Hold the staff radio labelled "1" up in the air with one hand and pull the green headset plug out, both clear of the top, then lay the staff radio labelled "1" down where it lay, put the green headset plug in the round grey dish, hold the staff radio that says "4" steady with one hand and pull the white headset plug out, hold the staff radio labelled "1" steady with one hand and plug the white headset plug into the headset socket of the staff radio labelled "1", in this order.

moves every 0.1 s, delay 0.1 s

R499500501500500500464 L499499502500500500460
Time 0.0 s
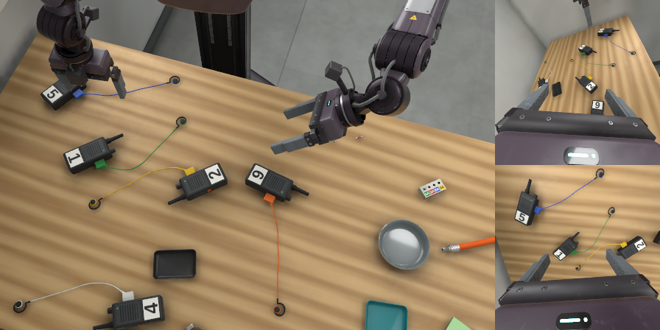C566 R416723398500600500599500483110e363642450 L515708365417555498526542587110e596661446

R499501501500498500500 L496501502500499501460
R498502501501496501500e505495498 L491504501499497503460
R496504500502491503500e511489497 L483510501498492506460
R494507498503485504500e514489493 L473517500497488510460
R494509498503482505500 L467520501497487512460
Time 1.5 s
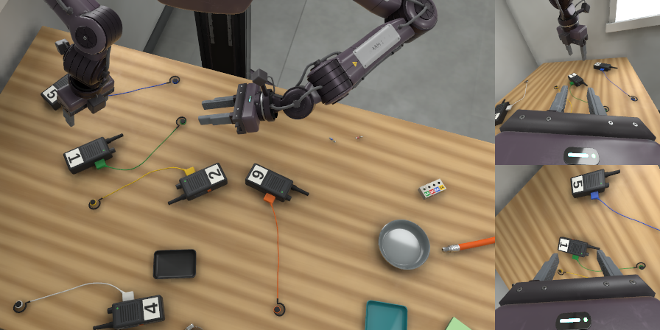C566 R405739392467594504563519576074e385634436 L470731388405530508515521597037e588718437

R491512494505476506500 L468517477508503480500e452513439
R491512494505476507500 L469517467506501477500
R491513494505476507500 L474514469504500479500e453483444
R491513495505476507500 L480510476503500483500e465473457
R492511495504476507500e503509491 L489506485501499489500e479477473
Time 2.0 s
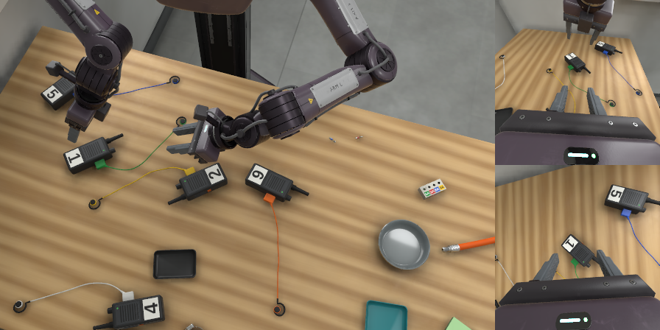C566 R400746387455589495519515597074e393635431 L455740373422560517523502597037e564715408

R493511495504476507500e498512490 L495502493500499494500e490486487
R492512495505476507500e499511491
R492512493505475507500e499510492
R493512493504477506500e494513493
R494512494504479506500e487517493
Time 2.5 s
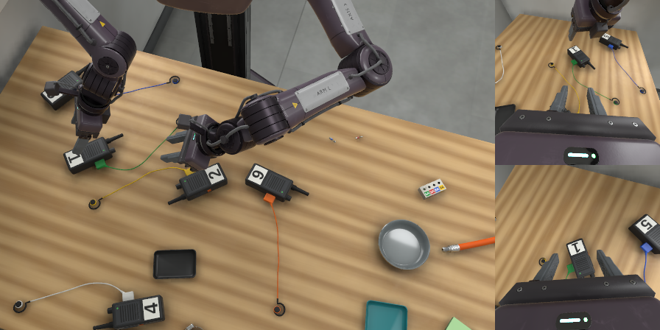C566 R396753383449584480472506596074e391641427 L454741371425564517522500598037e562711404

R495513496503483505500e486521492
R496516498502489503500e492518492
R499518499501495501500
R500518500500498500500e499517491
R500514501e495517493
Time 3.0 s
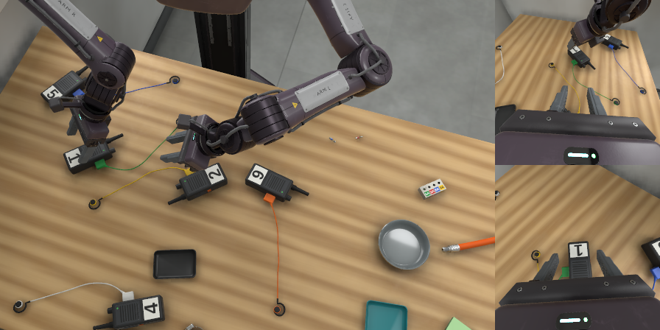C566 R394762382449582474454500589074e387650423 L453741371425564517522500598037e562711404

R500507502e495513496
R500502502e497508498
R500500501
L500499501
hold
hold
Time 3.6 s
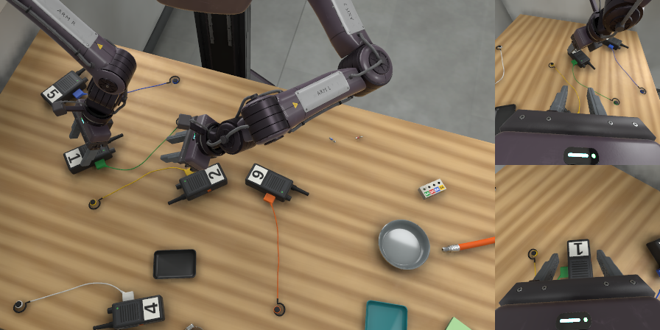C566 R394765382450582474454500589074e385653422 L453741371425564517522500598037e562711404

hold
hold
R500499502 L500499502
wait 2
R497502501
R494506499
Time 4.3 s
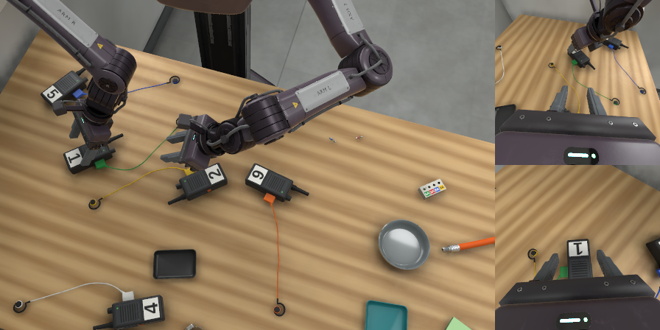C566 R394765382450582474454500589074e385654422 L453741371425564517522500598037e562711405

R490513497
R487518495e492519497
R486520495e487524498
R486518496e485524500
R490512497e490518500
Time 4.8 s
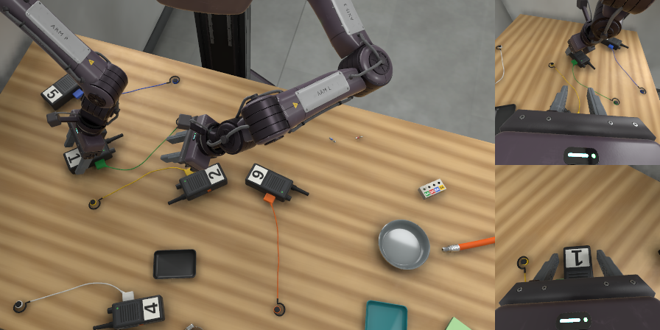C566 R387775379449582474454500589074e379663422 L453741371425564517522500598037e562711404

R495506499499501500460e494513500 L500499502
R499501500499500500460e497508500
R500500501500500500460
hold
hold
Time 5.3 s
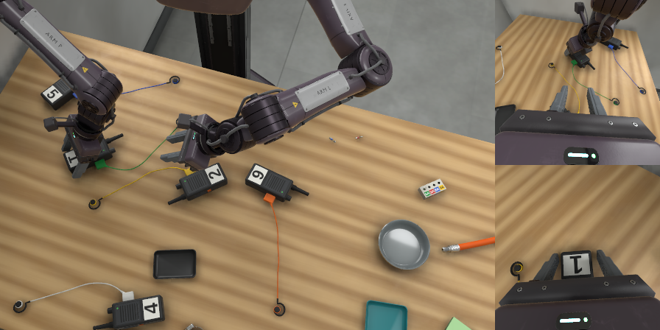C566 R386776379449582474455500589064e377666422 L453741371425564517522500598037e562711404

R500499501500500500460
R500499501500500500490
R500499501500500500490
R500498501500500500490
R500494501
R501488501
R501480501500499500500
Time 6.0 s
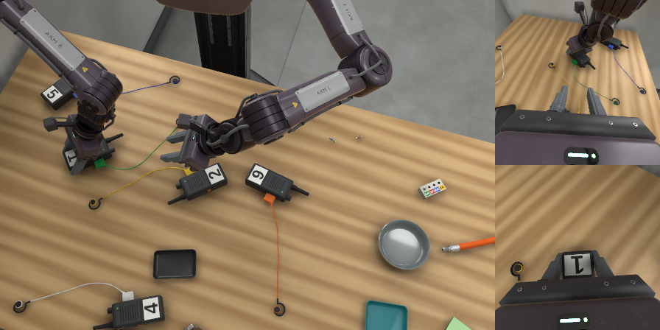C566 R386775378449582474455500589055e377665423 L453741371425564517522500598037e562711404

R503474500500498500500
R509475496500494500500
R516479492500489500500
R523483488500484500500
R530485485500479500500 L500500501
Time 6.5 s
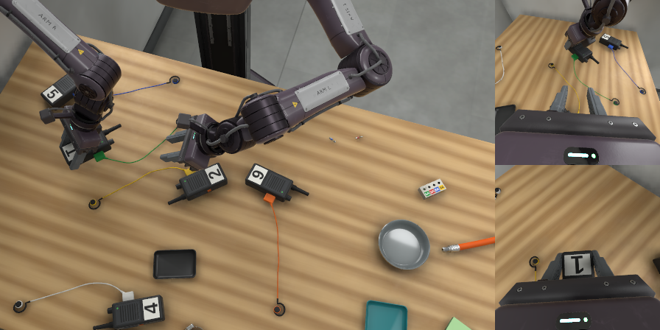C566 R391763376453582468443500582055e376657426 L453741371425564517522500598037e562711404

R534486483499476500500 L497500502
R535486484500475500500e496498503 L493501503
R535485483500475499500e492503504 L487504504
R534486484500476499500e490508504 L481506505
R532487485499478500500e493507502 L478507506
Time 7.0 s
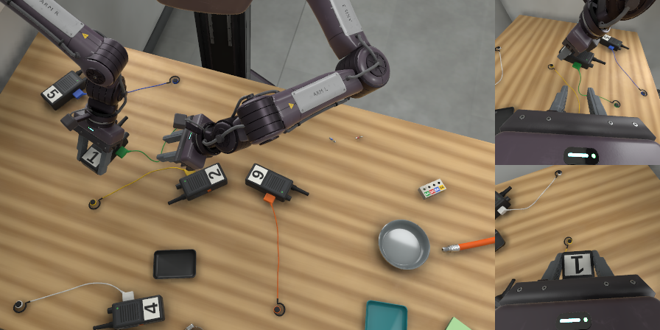C566 R410756366472582450412500548055e374657428 L449742372425564517522500598037e558713403

R527488488499481500500e497501502 L479506505
R520491492500486499500 L484505505
R513494496500491499500 L490503504500501500500
R506496499500496500500
R502498500
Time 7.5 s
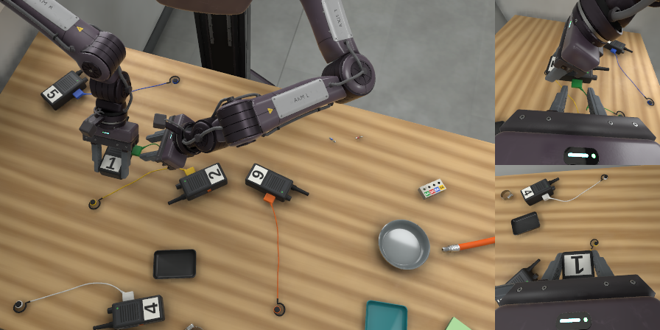C566 R421751360487582444403500523055e373656429 L440745374426564518523500597037e553714401

hold
hold
R500499502
hold
hold
L498501502
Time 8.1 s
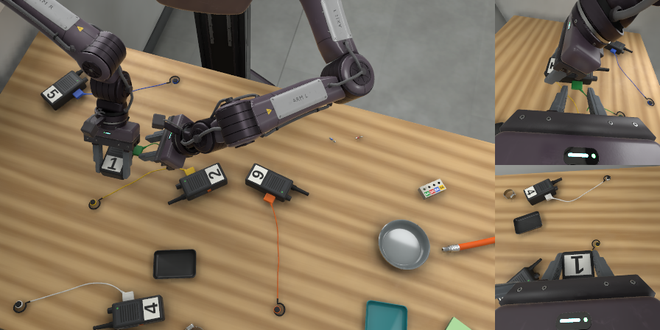C566 R422751360487582444403500523055e373656429 L440745374425564517523500597037e553714401

L496503502
L492506503
L489508504
L490508504499501500500
L493507503
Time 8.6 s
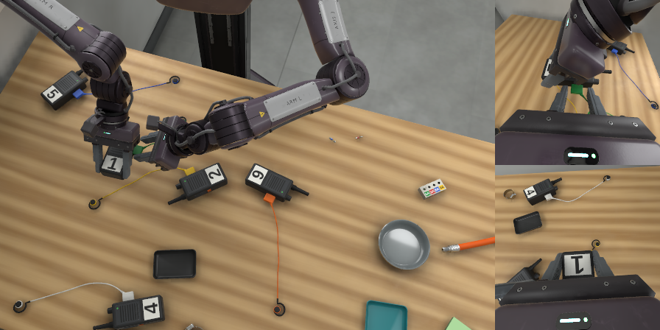C566 R421751360487582444403500523055e373656429 L436749375426564518524500597037e550716401

L496503502
hold
L500499501
L500499501500500500463
hold
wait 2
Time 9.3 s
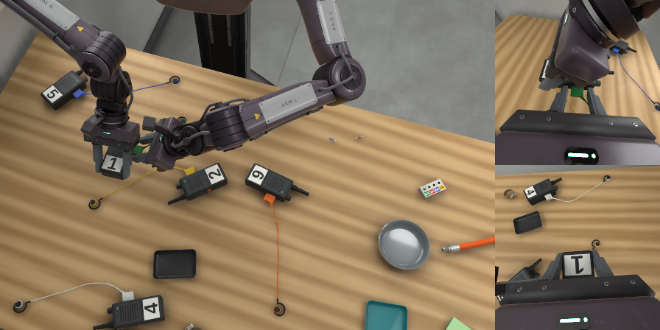C566 R421751360487582444403500523055e373656429 L434750375426564518524501597037e549716401

hold
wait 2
R500499501 L501500501
R499499501 L501500501500501500500
R498500501501499501500 L502501501
R497500502 L503501500500501499500
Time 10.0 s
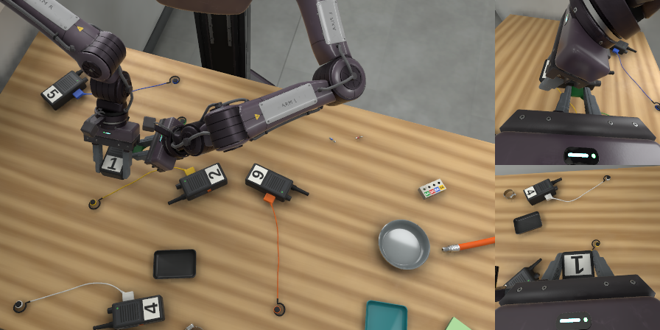C566 R421751360487582444403500523055e373656429 L434750375426564518524501597024e549716401

R496499502 L505501499
L507501499499501498500
R496500502501499502500 L509501498
L510501498499501497500
L509500498
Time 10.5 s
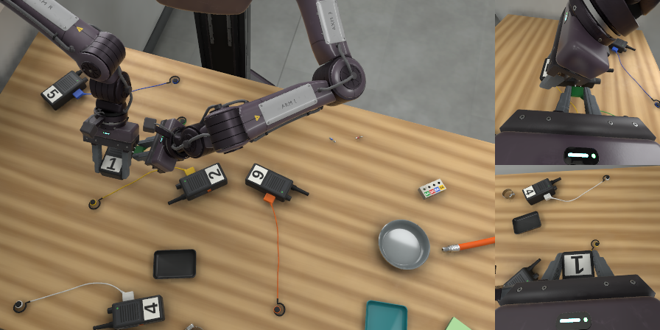C566 R420752361486582445403498522055e373656429 L436751374427565519526501597024e549715400

L506499499
L505497500
R501498501 L506496501
R503498501499500499500 L506496501500498501500
R504498501 L506496502501497502500
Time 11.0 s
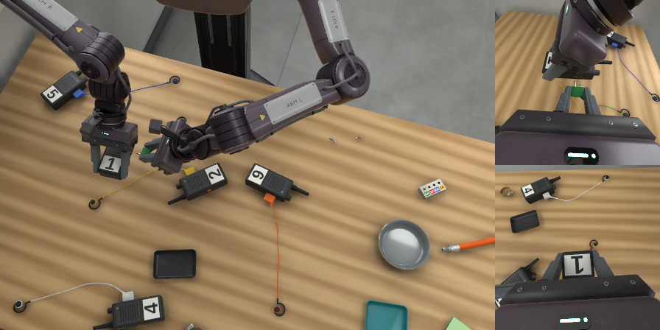C566 R420751360486582445402498522055e373656429 L440750373428566519526501597024e552714401

R503498501500501499500
R502498501 L502499501500500501500
hold
R501499501
hold
